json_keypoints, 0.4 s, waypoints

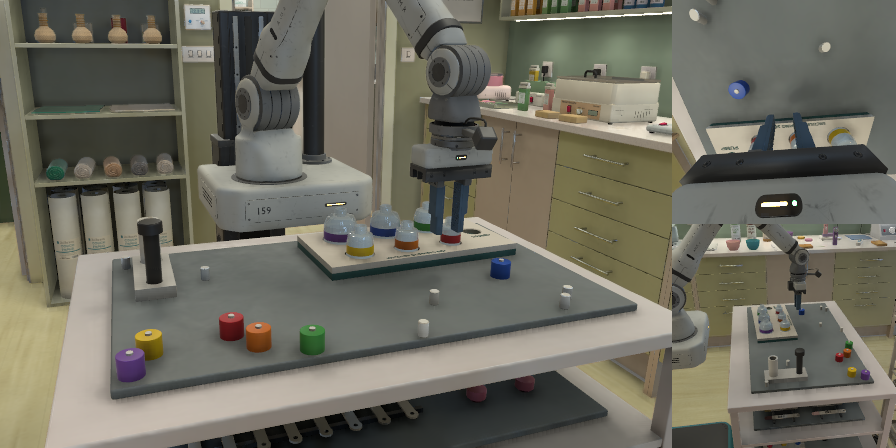R 573 138 92, -1 0 -100, 2 -100 0, 25. Base. Camera 1320 -330 351, -89 35 -29, 36 93 1
{"arm": {"points": [574.4, 138.0, 211.6, 572.6, 160.6, 91.6, 573.4, 115.1, 91.7]}, "base": [0.0, 0.0, 0.000]}

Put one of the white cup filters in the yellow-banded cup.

{"arm": {"points": [663.5, 70.3, 172.0, 661.3, 92.9, 52.0, 662.5, 47.4, 52.1]}}
